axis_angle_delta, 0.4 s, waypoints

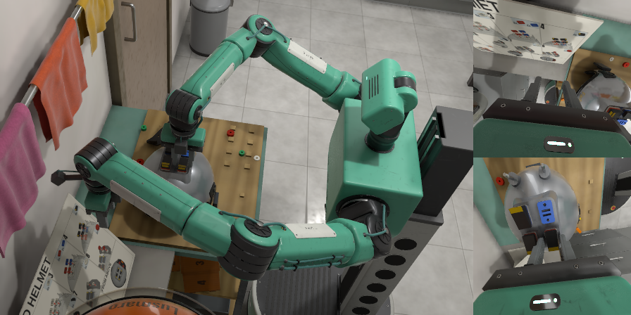R 569 80 275, -1 1 -100, -100 -3 1, 33. L 705 317 312, 0 0 -100, 4 -100 0, 45. Base. Camera 388 966 1350, 3 -66 -75, -98 -15 10

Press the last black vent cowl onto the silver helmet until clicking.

right position: -3.5 0.9 2.0; rotation: -0.33 -0.25 0.91 8.0; gripper: 5.3
left position: 0.0 0.0 0.0
base: 0.0 0.0 0.0
